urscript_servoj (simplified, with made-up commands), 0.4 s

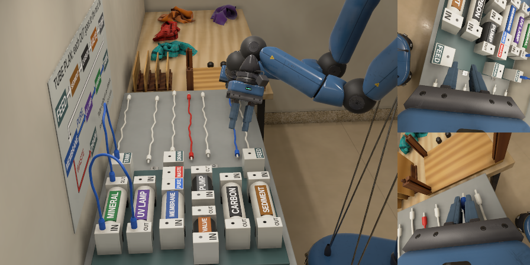R joints 13 10 90 -47 -93 -85, 468 -472 55, -9 -73 -68, -93 31 -20, 13. L joints -33 29 87 -33 -110 -71, 575 31 151, 30 41 -86, 95 -8 29, 29. Torso joints 726. Base. Camera 926 1297 848, -16 -86 -48, -98 20 -3
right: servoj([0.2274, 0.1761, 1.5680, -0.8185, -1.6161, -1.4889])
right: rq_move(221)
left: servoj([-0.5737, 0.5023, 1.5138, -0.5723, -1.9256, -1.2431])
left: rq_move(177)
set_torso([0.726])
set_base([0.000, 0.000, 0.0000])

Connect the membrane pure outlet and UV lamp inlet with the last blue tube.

right: servoj([0.3006, 0.1348, 1.7444, -0.6092, -1.6194, -1.4231])
right: rq_move(255)
set_base([0.000, 0.000, -0.0001])
